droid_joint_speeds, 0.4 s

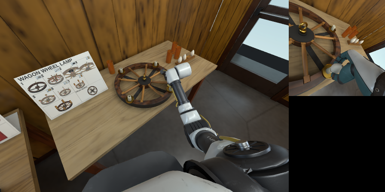R joints 24 21 85 6 -76 21, 549 -410 910, -3 0 -100, 91 -41 -2, 26, tips 15 25 124, 24 66 125, 6 66 125, -10 40 61, -21 40 55. Torso joints 407. Base. Camera 67 -30 1503, 58 -21 -78, -34 -94 0

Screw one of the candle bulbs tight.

[0.44, -0.40, -0.77, -1.21, -0.56, 1.86, 0.88, 0.001, 0.004, 0.000, 0.000, 0.000, 0.000, 0.000, 0.000, 0.000, 0.000, 0.002, -0.006, -0.001, 0.003, -0.005, 0.000, 0.000, 0.000, 0.000]
